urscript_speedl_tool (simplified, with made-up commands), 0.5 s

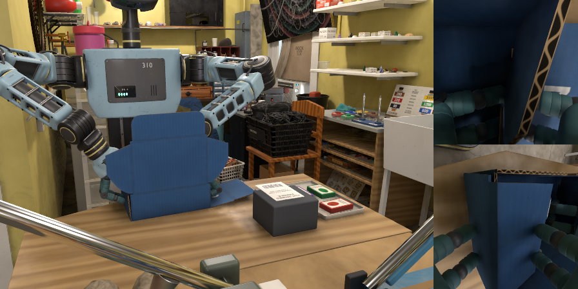R -222 354 927, 55 82 16, 74 -57 35, 60, tips 19 -38 120, 19 38 119, -19 37 120, -19 -38 120. L -53 419 990, 2 100 0, 92 -1 38, 0, tips 18 7 105, 19 -5 105, -19 -5 105, -19 7 105. Base. Camera 1290, 0 24 97, 100 1 0

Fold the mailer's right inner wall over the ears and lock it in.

right: speedl(in_tool([0.002, -0.019, 0.029, 0.39, -0.01, -0.01]), a=5)
right: rq_move(148)
right: set_thumb([0.000, 0.010, -0.002])
right: set_index([0.000, -0.022, 0.000])
right: set_middle([0.000, -0.014, -0.001])
right: set_ring([0.000, 0.016, -0.002])
left: speedl(in_tool([0.000, 0.000, 0.000, 0.00, 0.00, 0.00]), a=5)
left: rq_move(255)
left: set_thumb([0.000, 0.000, 0.000])
left: set_index([0.000, 0.000, 0.000])
left: set_middle([0.000, 0.000, 0.000])
left: set_ring([0.000, 0.000, 0.000])
set_base([0.000, 0.000, 0.000])
